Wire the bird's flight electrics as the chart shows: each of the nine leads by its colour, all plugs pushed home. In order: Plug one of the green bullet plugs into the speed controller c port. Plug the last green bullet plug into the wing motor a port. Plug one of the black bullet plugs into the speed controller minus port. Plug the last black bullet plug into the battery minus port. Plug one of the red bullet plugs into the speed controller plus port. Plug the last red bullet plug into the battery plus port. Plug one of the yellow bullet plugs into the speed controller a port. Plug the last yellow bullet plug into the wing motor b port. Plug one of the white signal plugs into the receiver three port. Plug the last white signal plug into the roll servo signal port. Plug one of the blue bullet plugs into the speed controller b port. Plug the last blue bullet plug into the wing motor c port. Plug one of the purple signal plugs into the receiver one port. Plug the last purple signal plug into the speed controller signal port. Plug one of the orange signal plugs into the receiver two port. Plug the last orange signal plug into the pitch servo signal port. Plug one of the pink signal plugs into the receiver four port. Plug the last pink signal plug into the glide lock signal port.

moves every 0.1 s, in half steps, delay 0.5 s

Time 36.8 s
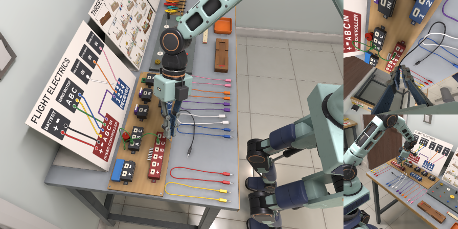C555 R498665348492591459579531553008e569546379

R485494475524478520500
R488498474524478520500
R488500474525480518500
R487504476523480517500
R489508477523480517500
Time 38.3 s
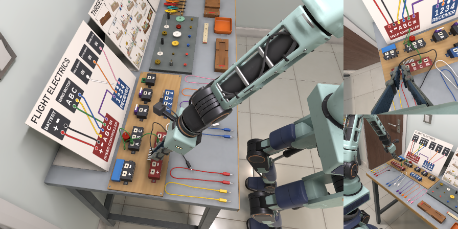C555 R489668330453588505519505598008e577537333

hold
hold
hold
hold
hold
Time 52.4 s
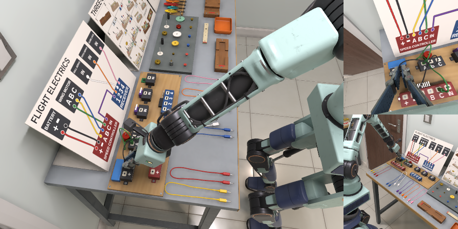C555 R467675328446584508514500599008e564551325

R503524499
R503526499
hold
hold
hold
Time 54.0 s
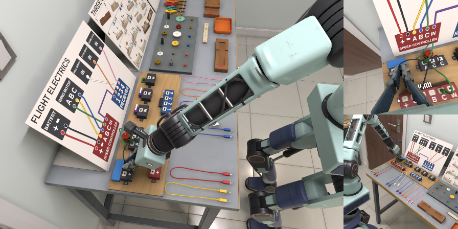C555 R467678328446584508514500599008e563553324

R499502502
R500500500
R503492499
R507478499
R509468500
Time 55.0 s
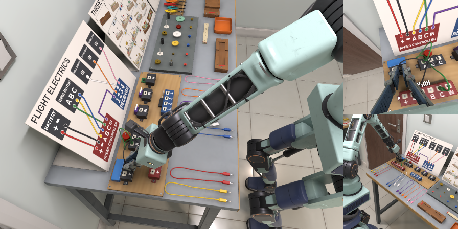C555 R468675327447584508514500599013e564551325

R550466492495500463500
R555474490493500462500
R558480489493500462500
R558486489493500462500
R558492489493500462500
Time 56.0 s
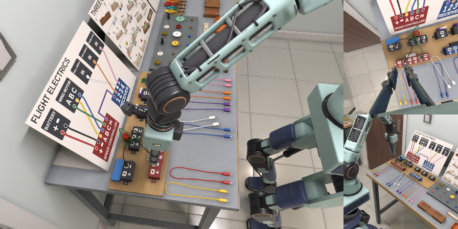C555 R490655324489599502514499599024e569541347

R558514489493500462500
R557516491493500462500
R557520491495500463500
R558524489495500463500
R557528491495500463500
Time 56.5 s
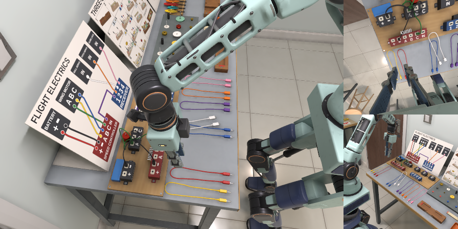C555 R506655322523597497514500599024e563546350

R554534492495500463500
R550540492494500464500
R545546492494500464500
R537552495494500464500
R526554497496500472500
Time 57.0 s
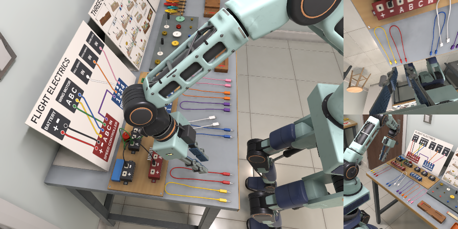C555 R522660319555583493514500599024e554557351

R517550497497500483500
R507532499
R502514501
R500504500
hold
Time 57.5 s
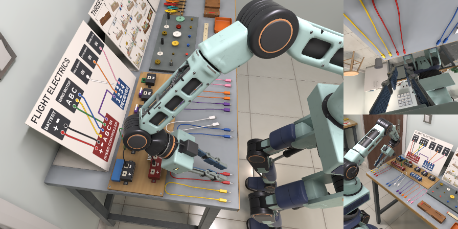C555 R535672317580559489514500599024e543577351

hold
R504514500500502500493
R509528500
R508532502
R504526500
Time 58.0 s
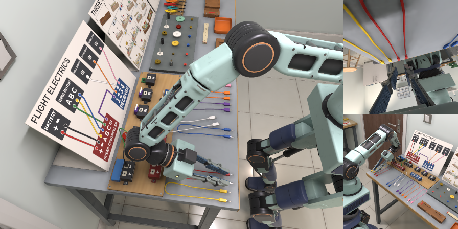C555 R537679317584553489514500599024e540586350

R502520501
R500514500
R500508500
hold
hold
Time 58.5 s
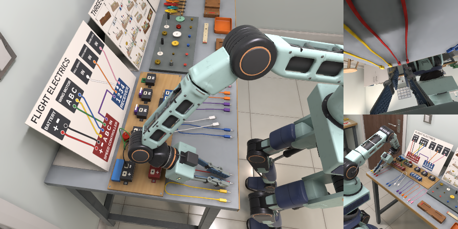C555 R538684317584553488514500599017e540588350

R502502501502500501483
hold
hold
hold
hold
hold
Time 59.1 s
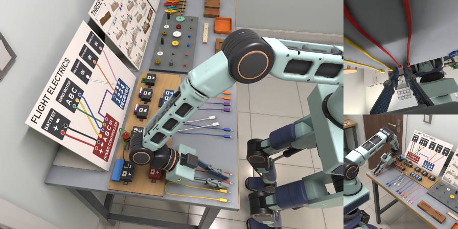C555 R538687317584553488514500599017e539590350

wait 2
R493476501500500509500
R486452502502500521500e520424514
R478442505504500530500
R471448506505500533500
R464454507506500534500
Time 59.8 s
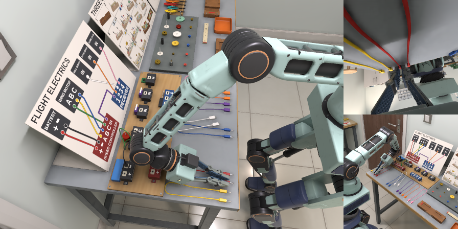C555 R539687317584553488514499599008e539590350

R461458508506498534500
R461464508506498536500
R459468508506500536500
R461472508506500536500
R459476508506500536500
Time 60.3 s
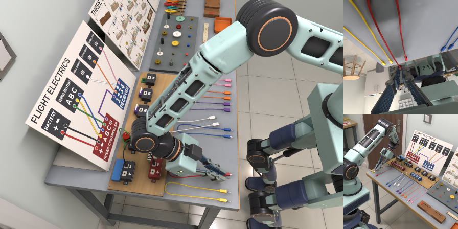C555 R534676318572569489515500599008e546571352

R460478506506500536500
R459482508506500536500
R459484508505498537500
R459488508506498536500
R459490508506500536500
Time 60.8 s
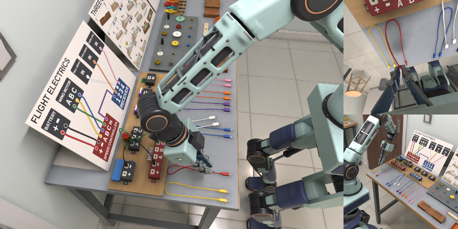C555 R523667320545589494514500599008e557552351

R458492505506500536500
R460496506506500536500
R460500506506500536500
R458504505505500537500
R459506503507500538500
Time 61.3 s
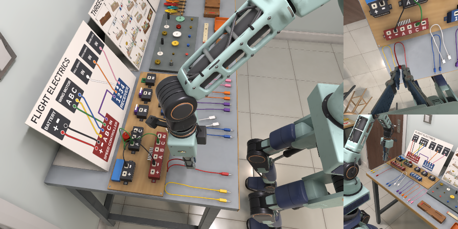C555 R512662322513599498514500599008e569541349

R462514502507500536500
R462518500506500536500
R468524498505500531500
R477530498505500527500
R479530497503500521500
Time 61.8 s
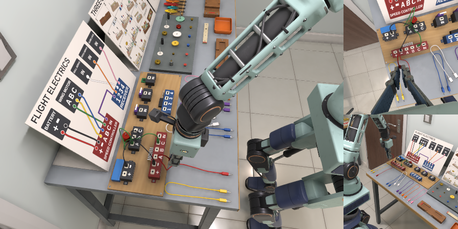C555 R501662324479598503514500599008e577535344

R482528496
R487528499503500503500
R494518499
R498506499
hold
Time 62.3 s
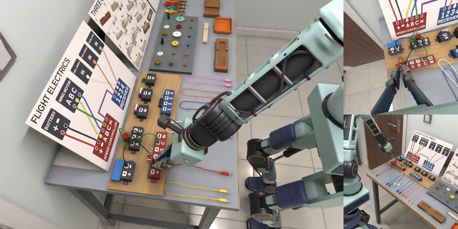C555 R492668324451587507514500599008e580538324

hold
hold
hold
hold
hold
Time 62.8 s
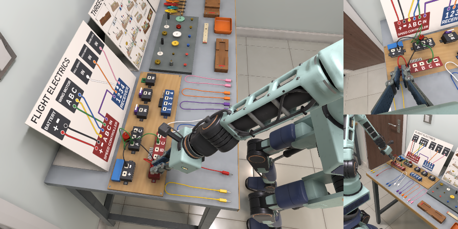C555 R489673323446584508513499599008e579544313

hold
hold
hold
hold
hold
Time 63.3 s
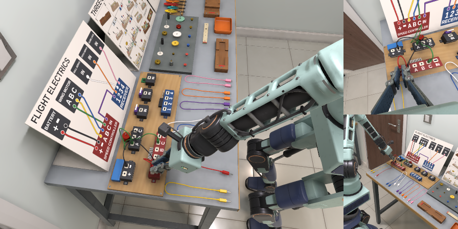C555 R489673323446584508514499599008e579544313

hold
hold
hold
hold
hold
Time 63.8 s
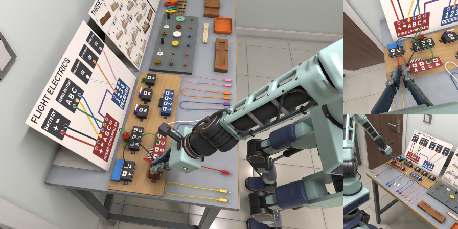C555 R489673323446584508514499599008e579544313

hold
hold
hold
hold
hold
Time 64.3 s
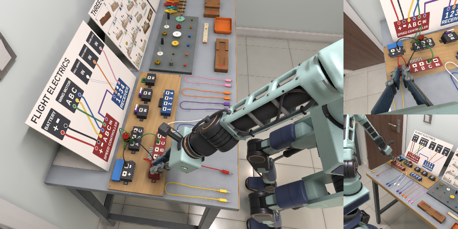C555 R489673323446584508514499599008e579544313

hold
hold
hold
hold
hold
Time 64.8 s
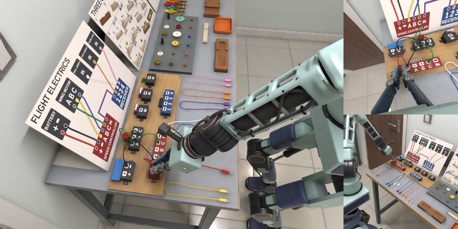C555 R489673323446584508514499599008e579544313

hold
hold
hold
hold
hold
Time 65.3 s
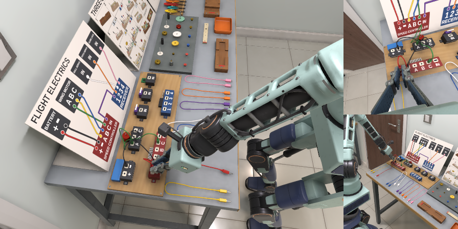C555 R489673323446584508514499599008e579544313

hold
hold
hold
hold
hold
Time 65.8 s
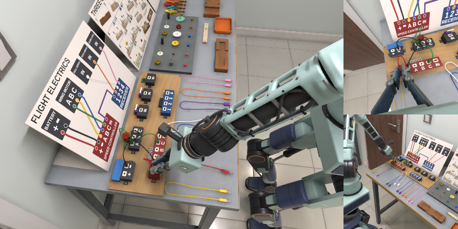C555 R489673323446584508514499599008e579544313

hold
hold
hold
hold
hold
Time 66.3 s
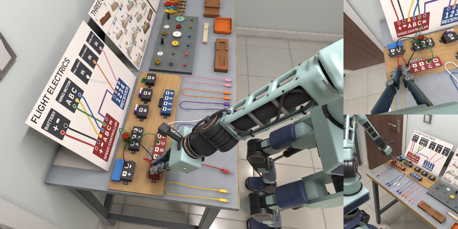C555 R489673323446584508514499599008e579544313

hold
hold
hold
hold
hold
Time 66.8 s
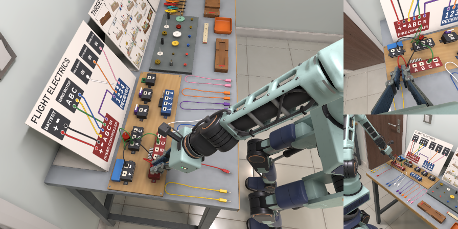C555 R489673323446584508514499599008e579544313

hold
hold
R501504498
R502506496
R501508498
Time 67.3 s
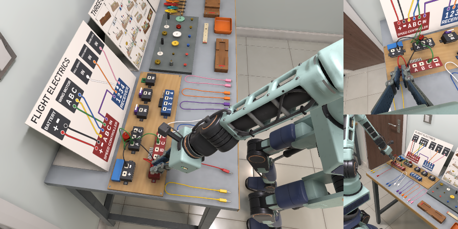C555 R489673323446584508514499599008e579544313

R500508500
R500508500
R500510500
R500512500
R502514501
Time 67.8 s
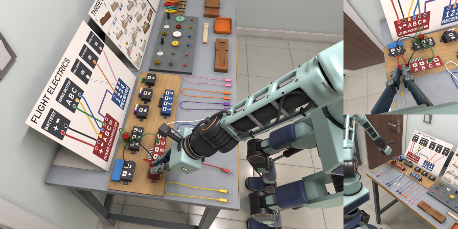C555 R489674323446584508514499599008e579545312

R502516501
R502516501
R502518501
R502520501e493516486
R500524500e493518486
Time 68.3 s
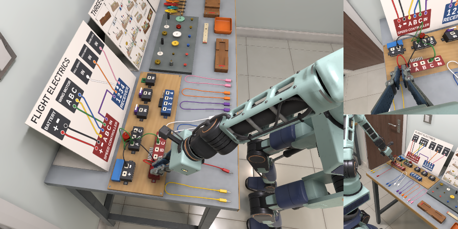C555 R489676323446584508513499599008e578547310

R500524500e491516491
Re490510498
hold
hold
hold
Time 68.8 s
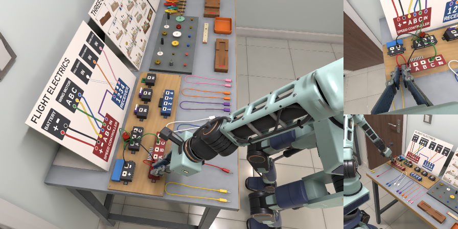C555 R489678323445583508513500599008e578549306

R503512499
R503504499
R503500499
R502498501
R502496501
hold
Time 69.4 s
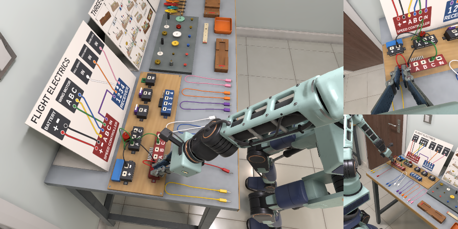C555 R489678323445583508514500599008e578550305

hold
R503496499500500500510
R503496499500500500505
hold
hold
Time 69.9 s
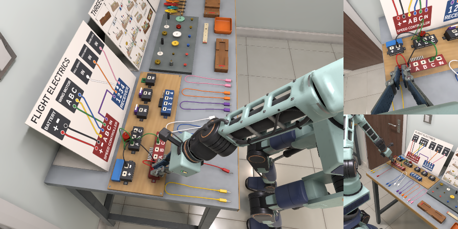C555 R489678323446584508514499599008e577549307

R500502500
R500502500
R500498500
R503490499
R507480499
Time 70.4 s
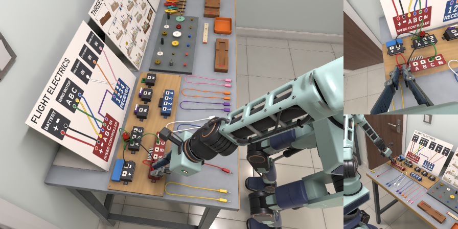C555 R489678323446584508514499599013e578548308

R510470498
R515466500499502497511
R523466502495502491500
R529474504494504484500
R526480505494504480500
R523486502494504475500e483482604
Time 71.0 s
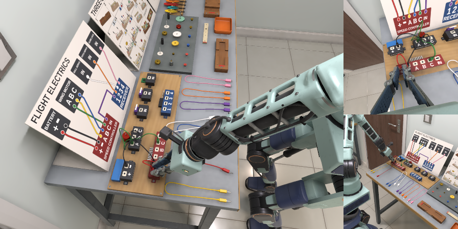C555 R490676322446584508513499599013e579547309

R527488504491504472500
R534494503488504468500
R536496503487504465500
R536498503488506464500
R536500503488506464500
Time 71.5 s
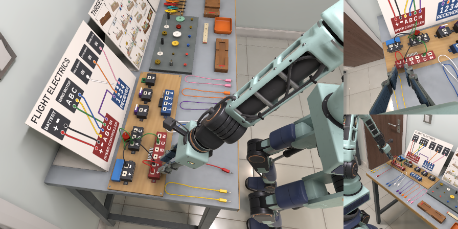C555 R496668323455589506516501599024e580536329

R536502503487506465500
R537504506487506465500
R537506506488506464500
R535508505488506464500
R535508505489506466500
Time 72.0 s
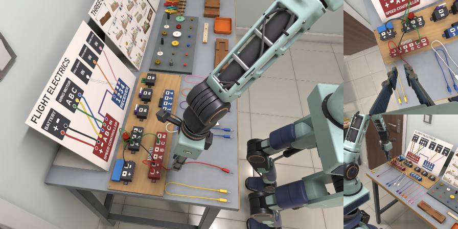C555 R505666324483598500522504598024e575536349

R537510506489506466500
R538510504489506466500
R535512505489506466500
R535512505489506466500
R535516505489506466500
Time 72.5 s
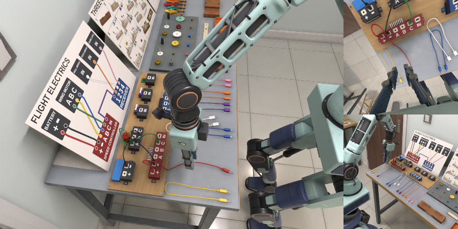C555 R515666325515598489529506596024e567542359

R535518505487506465500
R535520505490504465500
R535522505490504465500
R533526504489506466500e468570527
R532528506489506466500
